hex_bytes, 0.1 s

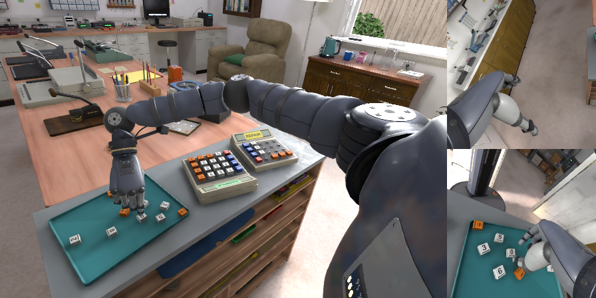R -192 476 439, 0 100 0, 35 0 -94, 14, tips 15 27 124, 15 68 126, 6 43 74, -10 40 66, -21 39 59. L -258 240 -26, 0 100 0, 98 0 -19, 96, tips 15 12 123, 21 -106 124, 4 -106 125, -13 -107 122, -28 -104 102. Base. Camera 534, 3 55 84, 100 -6 0

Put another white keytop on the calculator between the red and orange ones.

8008008008197FE71FDAB800800800800800800800800800800800800800800800800800800800800800000800800800800800800800800800800800800800800800800800800
